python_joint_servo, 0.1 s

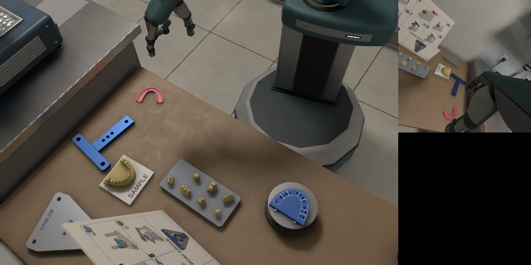R joints 33 1 108 33 1, 492 -263 220, 1 1 -100, 83 -56 0, 57, tips 15 -3 124, 15 96 125, 7 43 75. Torso joints 491. Camera 987 71 797, -45 -27 -85, -39 92 -9
arm.servo_j([0.578, 0.024, 1.893, 0.579, 0.017])
arm.gripper.move(0.057)
arm.move_thumb(0.015, -0.003, 0.124)
arm.move_index(0.015, 0.096, 0.125)
arm.move_middle(0.007, 0.043, 0.075)
torso.move(0.491)

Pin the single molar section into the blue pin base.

arm.servo_j([0.554, 0.052, 1.893, 0.554, 0.035])
arm.gripper.move(0.040)
arm.move_thumb(0.015, 0.010, 0.124)
arm.move_index(0.015, 0.083, 0.125)
